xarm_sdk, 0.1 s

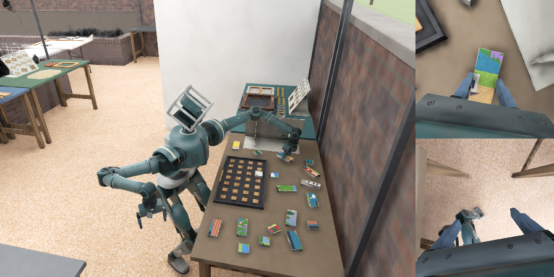R 197 -476 918, -1 1 -100, -50 -87 0, 110. L 449 547 866, -23 5 -97, 23 97 -1, 49. Base. Camera 1043 -1102 1983, -53 68 -50, 79 61 -1
right.set_servo_cartesian([197.3, -475.9, 917.8, -179.9, 0.7, -30.0])
right.set_gripper_position(850)
left.set_servo_cartesian([449.3, 546.9, 866.4, -179.7, -13.5, 166.5])
left.set_gripper_position(377)
base.move(0.0, 0.0, 0.0)

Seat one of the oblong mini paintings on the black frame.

left.set_servo_cartesian([435.4, 530.5, 899.7, -180.1, -13.7, 169.6])
left.set_gripper_position(316)
base.move(-0.1, 0.0, 0.0)
